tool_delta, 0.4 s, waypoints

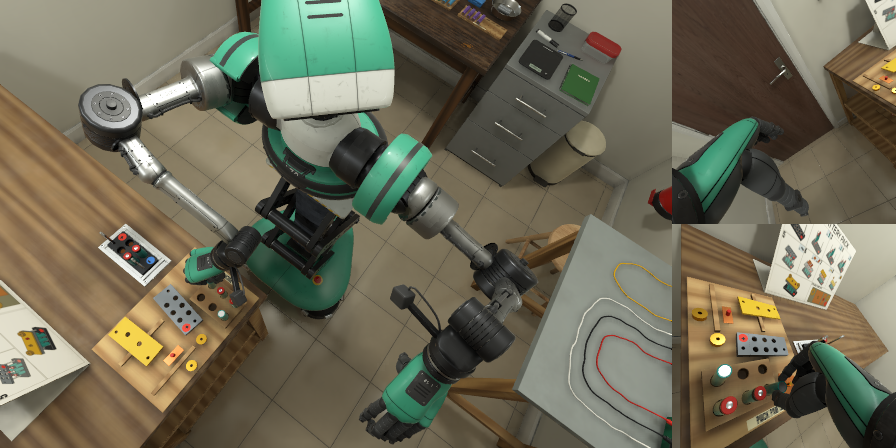R -192 872 206, 1 100 1, -99 1 -16, 6, tips 15 31 124, 16 59 126, 7 43 74, -10 40 65, -22 39 59. L 175 623 -25, 0 100 0, 59 0 81, 96, tips 15 12 123, 21 -106 124, 4 -106 125, -13 -107 122, -28 -104 102. Base. Camera 1798, 13 91 39, 99 -14 0

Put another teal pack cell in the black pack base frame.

R499500482500500500494t502521493i503481492m500500495r500500496l501501496 B500500500
